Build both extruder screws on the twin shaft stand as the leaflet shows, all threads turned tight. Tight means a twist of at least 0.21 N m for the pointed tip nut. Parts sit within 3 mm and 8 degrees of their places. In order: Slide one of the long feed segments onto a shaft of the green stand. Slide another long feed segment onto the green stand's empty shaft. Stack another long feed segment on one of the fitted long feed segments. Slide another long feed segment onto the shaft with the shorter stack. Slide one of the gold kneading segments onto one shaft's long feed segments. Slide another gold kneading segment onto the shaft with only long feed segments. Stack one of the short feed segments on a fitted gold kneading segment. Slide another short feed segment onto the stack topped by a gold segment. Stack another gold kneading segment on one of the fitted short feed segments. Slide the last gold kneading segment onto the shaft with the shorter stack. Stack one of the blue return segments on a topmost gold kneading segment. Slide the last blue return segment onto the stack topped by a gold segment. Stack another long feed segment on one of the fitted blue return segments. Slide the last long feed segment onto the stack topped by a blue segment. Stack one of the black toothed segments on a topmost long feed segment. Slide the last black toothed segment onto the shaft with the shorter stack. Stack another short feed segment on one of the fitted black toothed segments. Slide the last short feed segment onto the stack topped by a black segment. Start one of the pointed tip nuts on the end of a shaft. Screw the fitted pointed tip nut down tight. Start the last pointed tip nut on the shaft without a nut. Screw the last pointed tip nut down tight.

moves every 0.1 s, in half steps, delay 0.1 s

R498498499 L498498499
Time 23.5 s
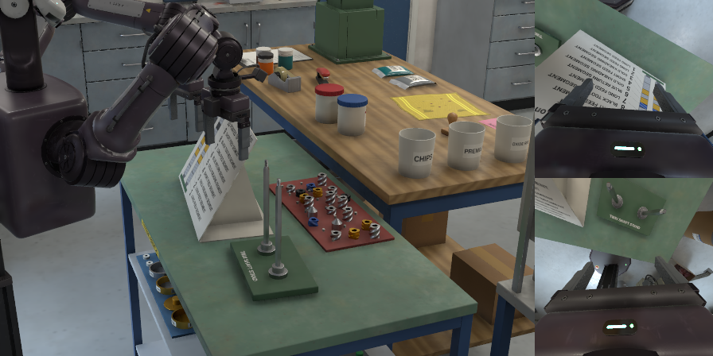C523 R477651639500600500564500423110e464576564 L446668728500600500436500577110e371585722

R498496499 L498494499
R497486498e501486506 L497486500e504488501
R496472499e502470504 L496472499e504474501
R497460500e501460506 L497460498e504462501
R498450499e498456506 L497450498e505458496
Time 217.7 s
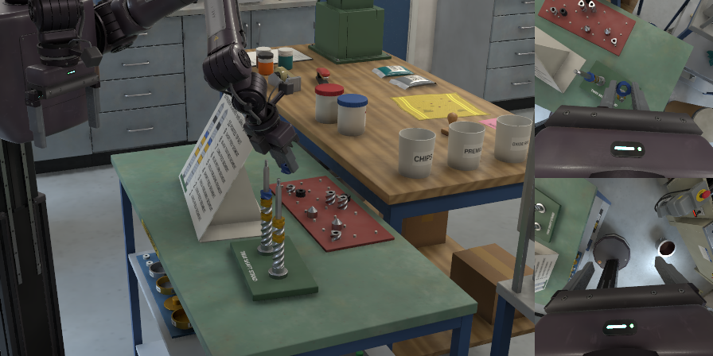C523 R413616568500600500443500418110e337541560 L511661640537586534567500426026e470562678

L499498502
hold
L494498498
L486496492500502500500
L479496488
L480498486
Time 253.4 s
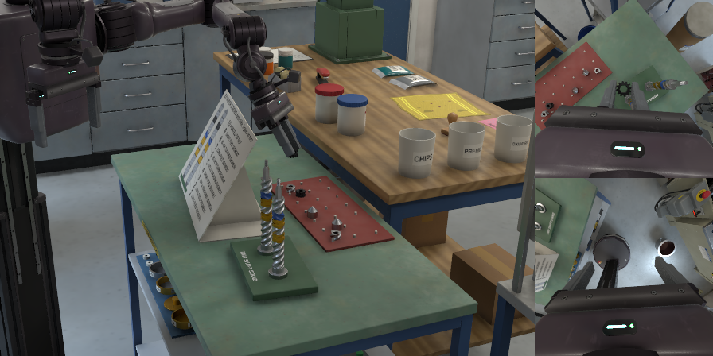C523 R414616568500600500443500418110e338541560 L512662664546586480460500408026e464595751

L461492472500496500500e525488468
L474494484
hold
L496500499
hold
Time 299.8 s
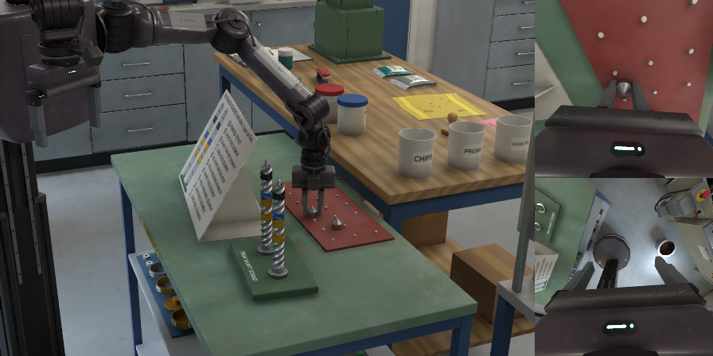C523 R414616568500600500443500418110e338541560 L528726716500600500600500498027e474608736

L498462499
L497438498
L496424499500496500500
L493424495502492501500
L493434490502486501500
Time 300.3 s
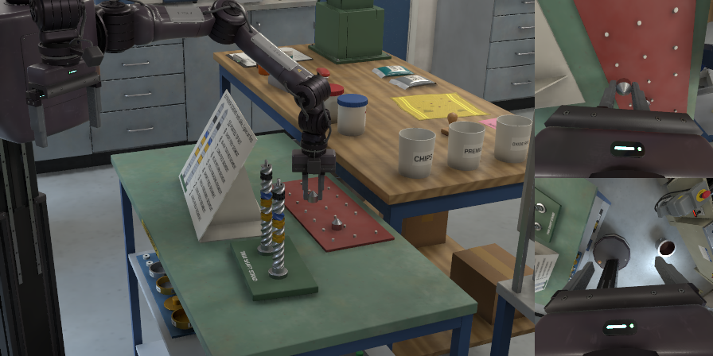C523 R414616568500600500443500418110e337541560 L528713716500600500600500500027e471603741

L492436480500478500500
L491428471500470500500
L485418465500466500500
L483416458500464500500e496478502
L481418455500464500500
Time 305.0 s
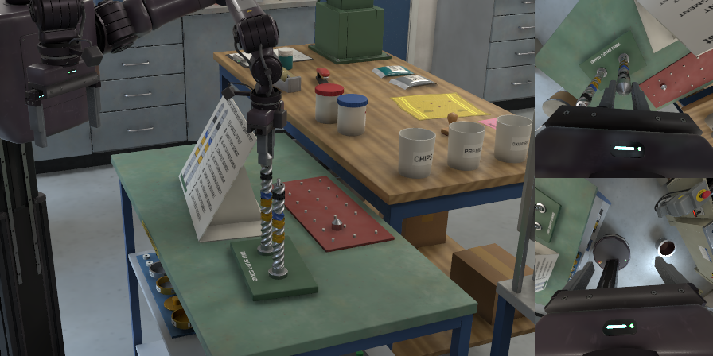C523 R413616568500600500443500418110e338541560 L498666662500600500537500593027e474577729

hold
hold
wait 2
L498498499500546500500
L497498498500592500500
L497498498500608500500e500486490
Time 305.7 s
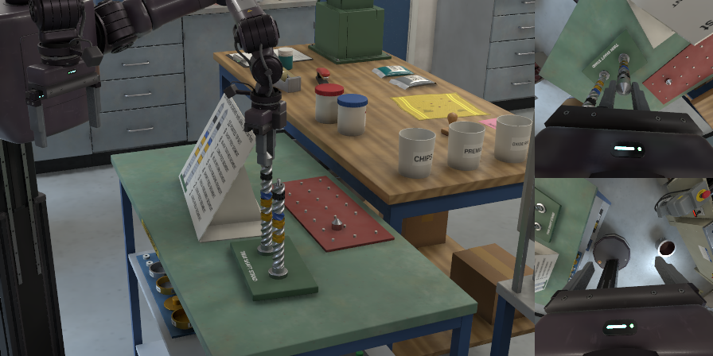C523 R414616568500600500443500418110e338541560 L498666662500600500558500582027e474577729

L497498498500610500500
L497498498500610500500
L497498498500610500500e498484489
L497498498500610500500
L494498498500610500500
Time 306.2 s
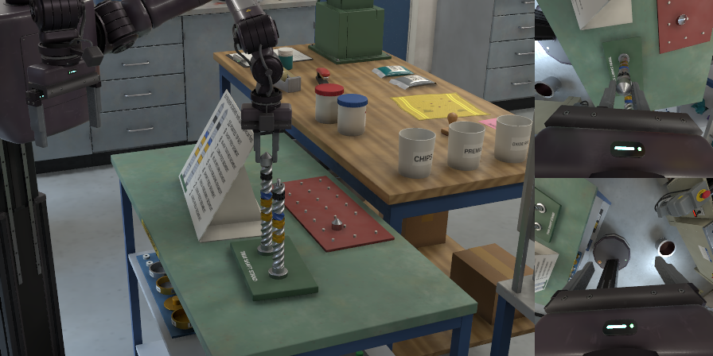C523 R414616568500600500443500418110e338541560 L498666662500600500600500492027e474574728

L494498498500610500500
L494498498500610500500
L494498498500608500500
L494498498500610500500
L494498498500610500500e505510496
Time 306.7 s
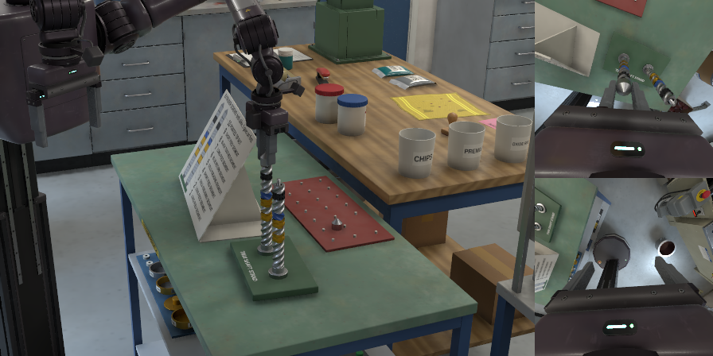C523 R414616568500600500443500418110e337541560 L498666662500600500543500410027e473571727

L494498498500610500500
L493498500500610500500
L493498500500610500500e503502495
L493498500500610500500
L494498501500610500500
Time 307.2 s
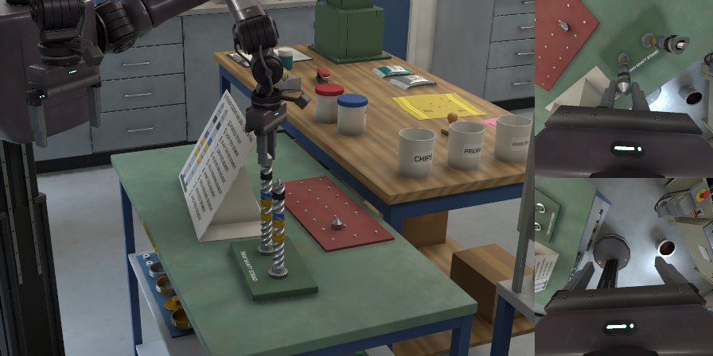C523 R414616568500600500443500418110e337541560 L498666662500600500444500417027e473572728

L494498501500608500500
L494498501500610500500e503504495
L494498501500610500500
L494498501500608500500
L494498501500610500500e503504495
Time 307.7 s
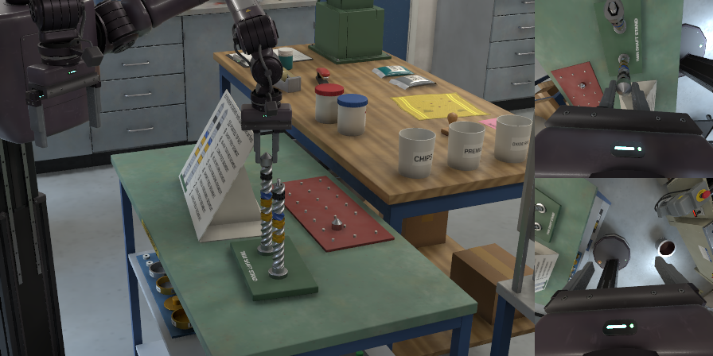C523 R414616568500600500443500418110e337541560 L498666662500600500400500506027e473572728

L496498502500610500500
L496498502500610500500
L496498502500602500500
L497498500500562500500
L497498500500522500500
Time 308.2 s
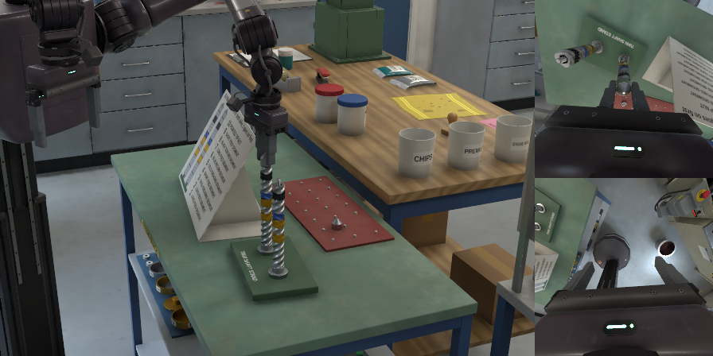C523 R414616568500600500443500418110e337541560 L498666662500600500449500586027e473572727

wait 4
L496498502
L496500502
hold
hold
L496500502500500500510
L496500502500500500507
hold
hold
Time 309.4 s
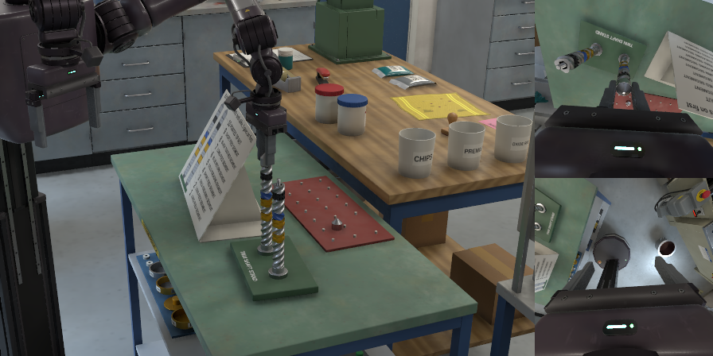C523 R414616568500600500443500418110e337541560 L498666662500600500453500588027e473572727

hold
hold
L498498499500476500500
L498498499500434500500e502502494
L497498500500406500500
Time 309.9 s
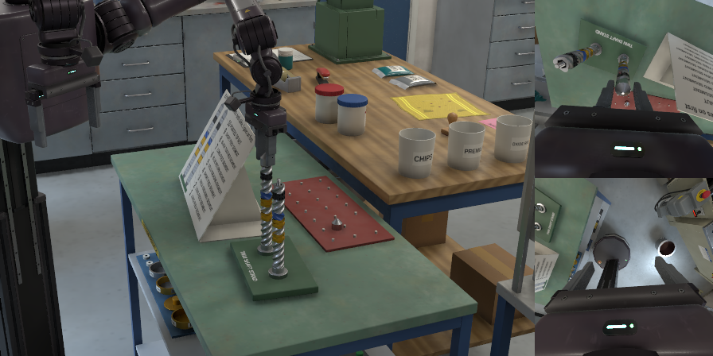C523 R414616568500600500443500418110e338541560 L498666662500600500447500585034e473572727

L497498500500398500500
L497498500500398500500
L498498503500398500500e504508498
L499498502501396498500
L497498500501396498500
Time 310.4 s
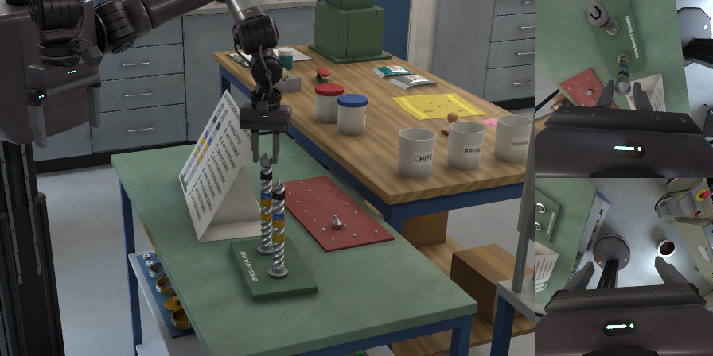C523 R414616568500600500443500418110e337541560 L498666662499600500400499507034e474575728

L496500499500398500500
L497498500498398499500e503508500
L497498500498396499500
L497498500500396500500
L497500500500398500500
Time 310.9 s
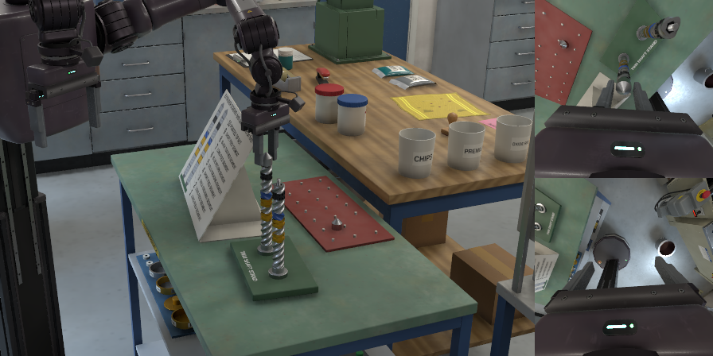C523 R414616568500600500443500418110e338541560 L498666662500600500439500421034e474578730

L498498499500398500500e503504495
L497498500500396500500
L497498500500398500500
L496500502500398500500e501498496
L497498500500398500500e500486490
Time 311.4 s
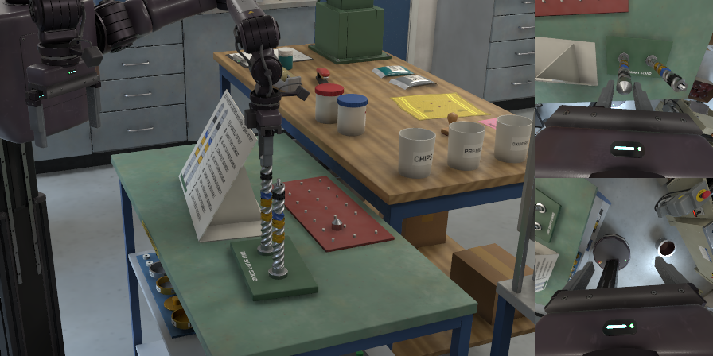C523 R414616568500600500443500418110e338541560 L498666662500600500532500405034e475580730

L498498499500398500500
L497498500500396500500
L497500500500396500500e503506495
L497498500500398500500e500490493
L497498500500398500500
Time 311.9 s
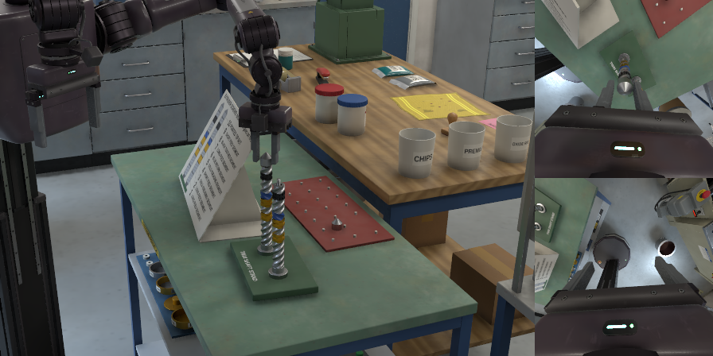C523 R414616568500600500443500418110e338541560 L498666662500600500597500474034e475580730

L497498500500398500500e502498494
L497500500500396500500
L499498502500396500500
L499498502500396500500e501492491
L497498500500396500500
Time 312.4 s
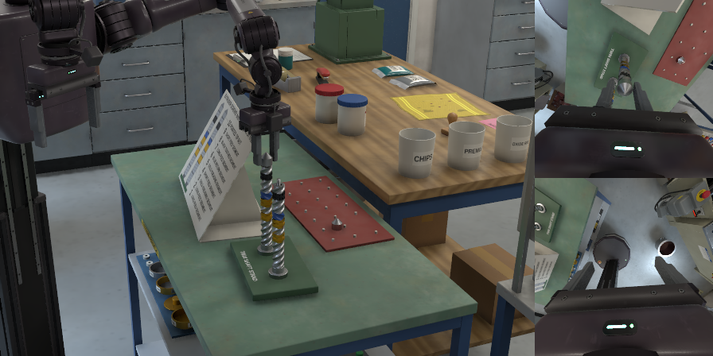C523 R413616568500600500443500418110e338541560 L498666662500600500575500566034e475580730

L497498500500422500500
L497500500500462500500
hold
L497498500
hold
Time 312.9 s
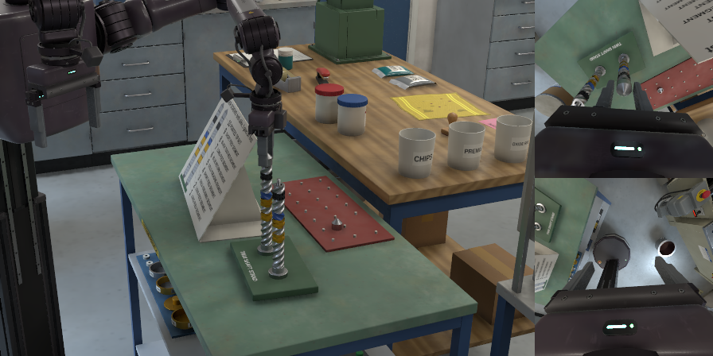C523 R414616568500600500443500418110e338541560 L498667662500600500528500596034e475580729

L497498500500502500466
hold
L497498500
hold
hold
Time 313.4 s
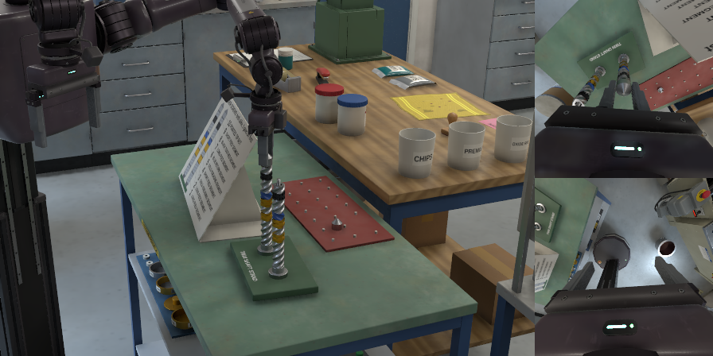C523 R414616568500600500443500418110e338541560 L498666662500600501529499596028e475580729

hold
L497498500500524500500e500490493
L497498500500566500500
L497498500500594500500
L497498500500602500500e499490494
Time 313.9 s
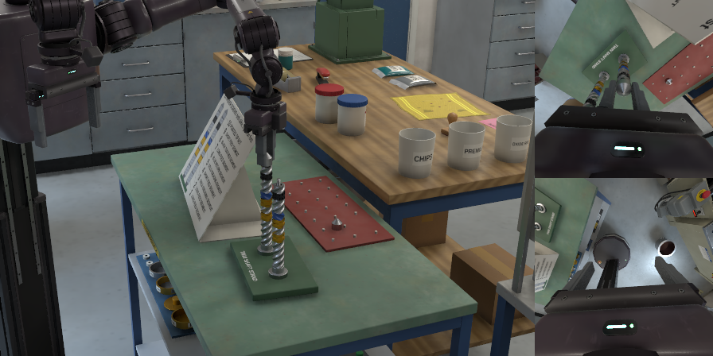C523 R414616568500600500443500418110e338541560 L498666662500600500558500581027e475579729

L496498499500604500500
L496498499500604500500
L496498499500606500500e500486490
L496498499500606500500
L494498498500606500500
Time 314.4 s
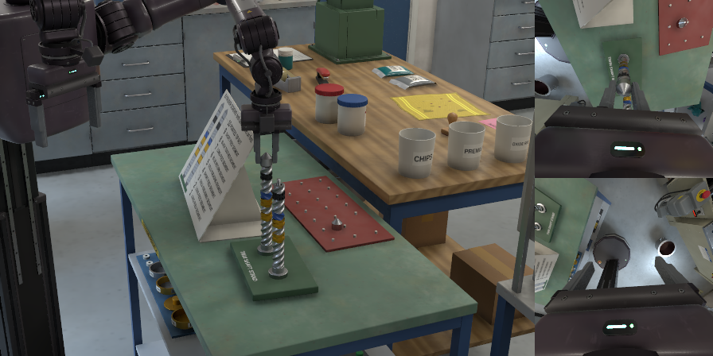C523 R414616568500600500443500418110e338541560 L498667662500600500600500496027e474576729

L494498498500606500500e499486492
L494498498500604500500
L494498498500604500500
L493498500500606500500
L493498500500606500500
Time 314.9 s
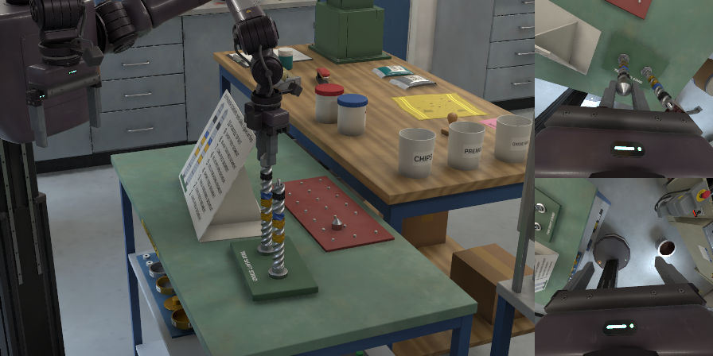C523 R414616568500600500443500418110e337541560 L498667662500600500550500414027e474573728

L493498500502604501500
L493498500500604500500
L493498500500606500500e503502495
L492498501502606501500
L492498501500604500500
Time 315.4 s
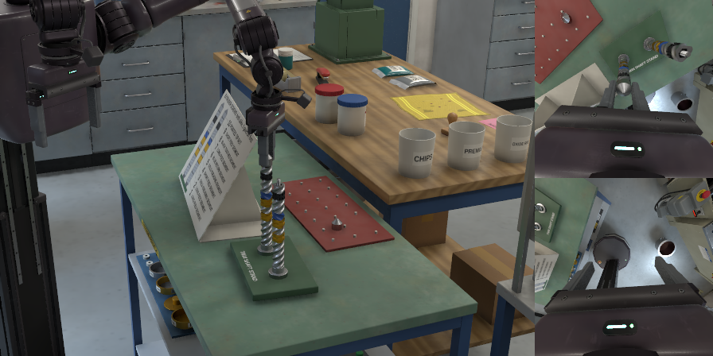C523 R414616568500600500443500418110e337541560 L498667662500600500455500411027e473572728

L493498503500604500500
L493498503503606500500e505508493
L493498503501606498500
L493498503500604500500
L493498503502604501500
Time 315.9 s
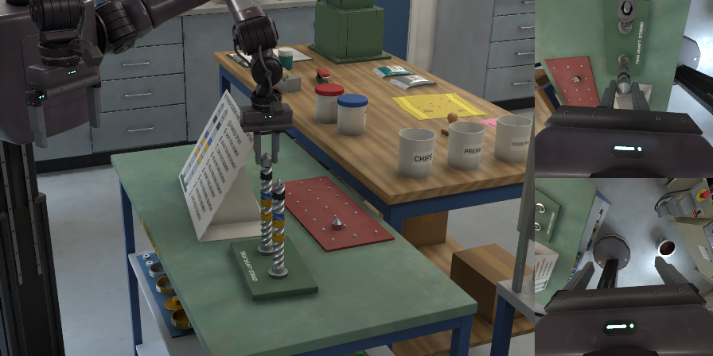C523 R414616568500600500443500418110e337542560 L498667661500600499401500490027e473573728

L495498504500604500500e505504493
L495498504500604500500
L496498502501604498500
L496498502501604498500
L496498502501582498500
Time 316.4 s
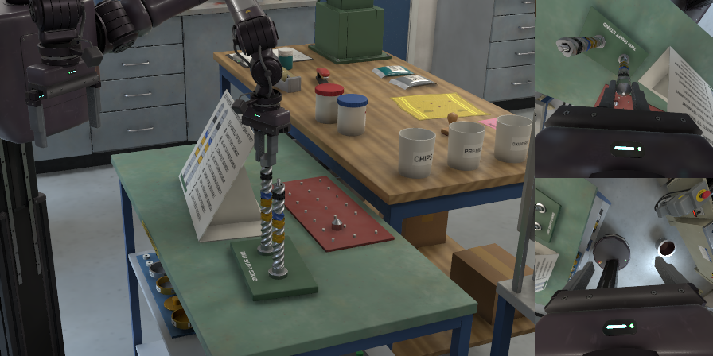C523 R414616568500600500443500418110e337541560 L498667662500600500437500578027e473572728

L496498502500540500500
hold
hold
L496498502500498500510
L496498502500500500507
hold
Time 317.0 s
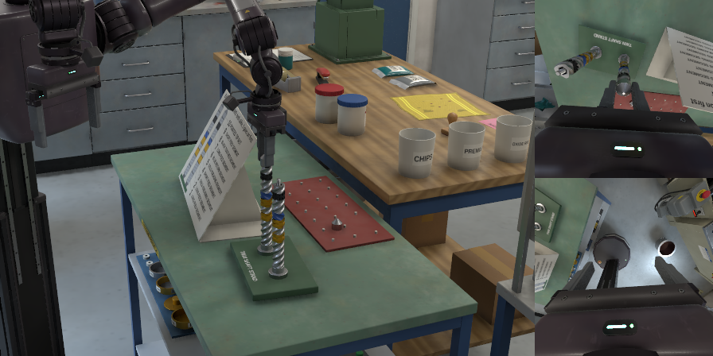C523 R414616568500600500443500418110e337541560 L498667662500600500460500592027e473571727

hold
L498498499500492500500
L500500500500456500500
L499500502500416500500e503506495
L497498500500400500500
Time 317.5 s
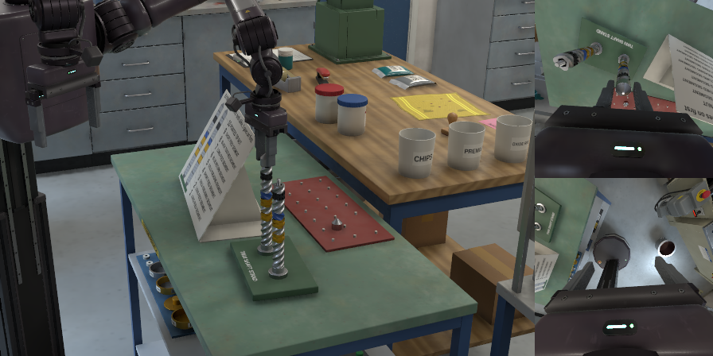C523 R414616568500600500443500418110e338541560 L498667662500600500441500581034e473572727

L497498500501398498500
L496498502501396498500
L496498502500396500500
L497498500500398500500e504508498
L498500499500398500500
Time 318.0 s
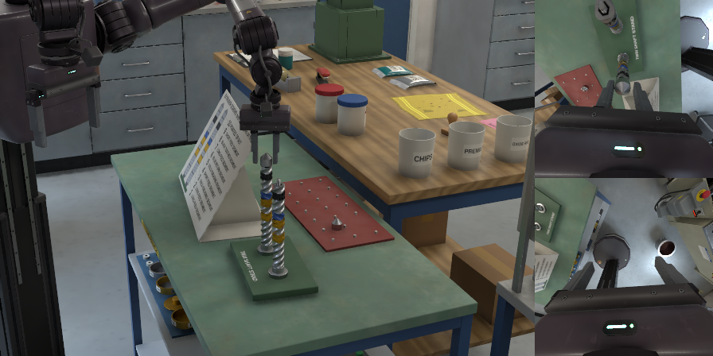C523 R413616568500600500443500418110e338541560 L498667662500600500400500496034e474575728

L497498500500396500500
L497498500500396500500e503508500
L497498500498398499500
L497498500501398498500
L497500500500396500500e503506495
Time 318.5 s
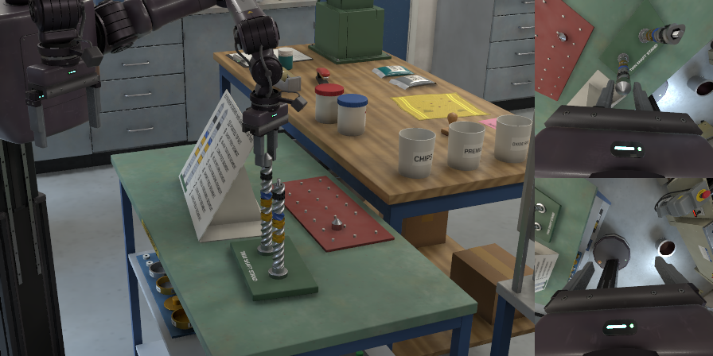C523 R414616568500600500443500418110e337541560 L498667662500600500448500415034e475578729

L498498499500396500500
L497498500500398500500
L497498500500398500500
L497498500500396500500e502496494
L497500500500396500500e501486488
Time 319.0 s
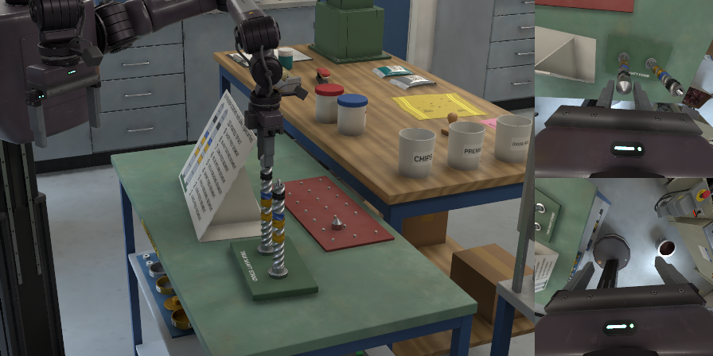C523 R414616568500600500443500418110e338541560 L498667662500600500542500409034e475581730

L497498500500398500500
L497498500500398500500
L497498500500396500500e502504497
L497498500500398500500e500490493
L497498500500398500500e500490493
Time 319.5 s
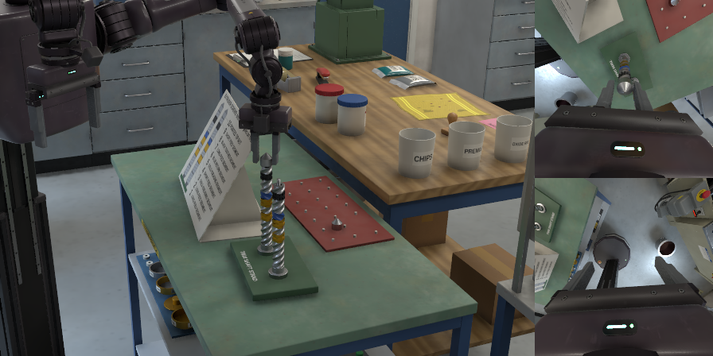C523 R414616568500600500443500418110e338541560 L498667662500600500599500485034e475580730

L497498500500396500500
L497500500500396500500
L499500502500396500500e503500492
L499498502500398500500e500484490
L497498500500406500500
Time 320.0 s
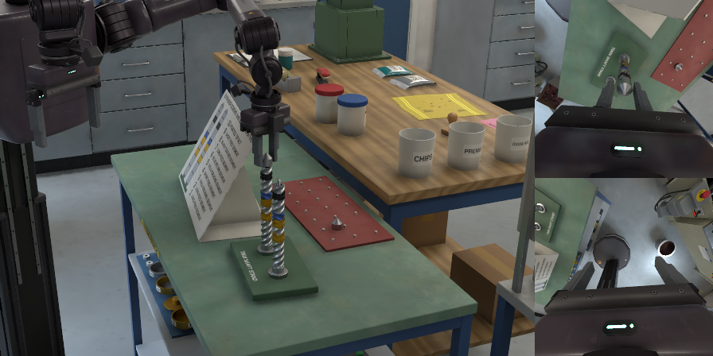C523 R414616568500600500443500418110e338541560 L498667662500600500567500574034e475580730

L497498500500440500500
L497498500
hold
hold
L497498500500500500466
hold
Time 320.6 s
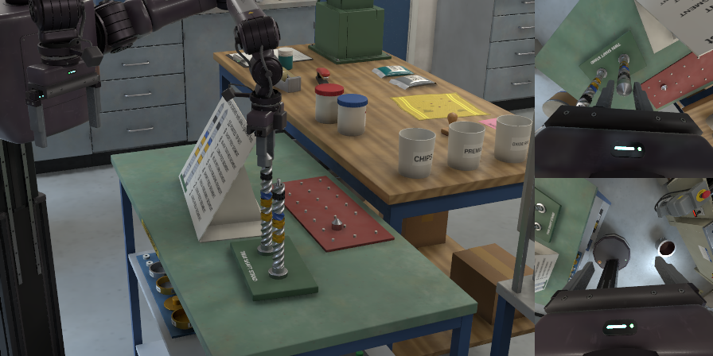C523 R414616568500600500443500418110e338541560 L498667662500600500537500593034e475579729

hold
hold
hold
hold
L497500500500526500500
L497500500500570500500e500490493
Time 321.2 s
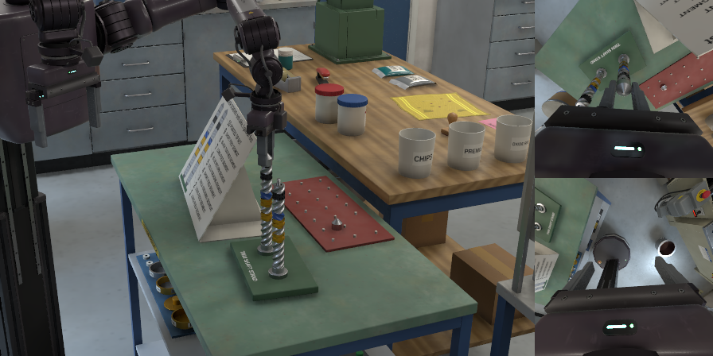C523 R414616568500600500443500418110e338541560 L498667662500600500539500592027e475579729

L496500499500598500500
L497500498500608500500
L497500498500610500500e500488493
L497500498500610500500
L494500498500610500500
